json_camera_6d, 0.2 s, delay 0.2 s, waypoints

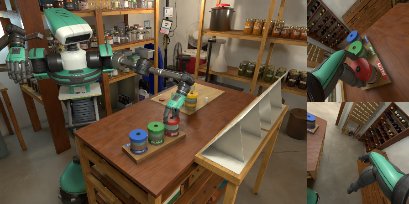R -608 -122 970, -1 89 45, 31 43 -85, 96, tips 15 -12 123, 21 106 124, 4 106 125, -13 107 122, -28 104 102. L 96 86 1081, -1 90 44, 69 -32 65, 79, tips 13 0 125, 24 -94 128, 5 -93 125, -10 -43 56, -22 -42 51. Base. Camera 686, 0 -89 -45
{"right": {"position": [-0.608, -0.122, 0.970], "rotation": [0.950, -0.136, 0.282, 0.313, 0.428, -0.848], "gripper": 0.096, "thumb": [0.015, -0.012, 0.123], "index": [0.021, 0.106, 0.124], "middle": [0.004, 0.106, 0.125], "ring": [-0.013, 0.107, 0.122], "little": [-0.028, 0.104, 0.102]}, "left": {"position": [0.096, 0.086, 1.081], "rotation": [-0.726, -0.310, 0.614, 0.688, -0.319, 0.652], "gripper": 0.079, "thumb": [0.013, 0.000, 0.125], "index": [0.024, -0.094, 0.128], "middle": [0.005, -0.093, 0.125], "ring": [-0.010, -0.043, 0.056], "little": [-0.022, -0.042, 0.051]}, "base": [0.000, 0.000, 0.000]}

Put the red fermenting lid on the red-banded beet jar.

{"right": {"position": [-0.608, -0.123, 0.969], "rotation": [0.950, -0.137, 0.282, 0.313, 0.428, -0.848], "gripper": 0.096, "thumb": [0.015, -0.012, 0.123], "index": [0.021, 0.106, 0.124], "middle": [0.004, 0.106, 0.125], "ring": [-0.013, 0.107, 0.122], "little": [-0.028, 0.104, 0.102]}, "left": {"position": [0.096, 0.086, 1.082], "rotation": [-0.725, -0.310, 0.615, 0.689, -0.324, 0.649], "gripper": 0.085, "thumb": [0.012, 0.004, 0.125], "index": [0.024, -0.096, 0.127], "middle": [0.005, -0.096, 0.125], "ring": [-0.011, -0.043, 0.056], "little": [-0.022, -0.042, 0.051]}, "base": [0.000, 0.000, 0.000]}
